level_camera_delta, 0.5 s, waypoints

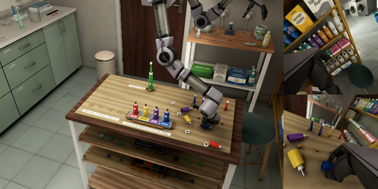R 353 916 1005, -14 99 9, 71 4 71, 13, tips 15 27 125, 22 66 126, 5 44 75, -11 40 66, -27 37 60. L 704 492 1532, 0 100 0, -94 0 35, 96, tips 15 12 123, 26 -105 124, 5 -106 125, -16 -106 122, -40 -102 103. Base. Camera 953, 0 58 82, 100 0 0

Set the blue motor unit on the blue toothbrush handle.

R500502500500500500487t503525491i498474489m500500495r500500495l500500496 L500500500 B500500500
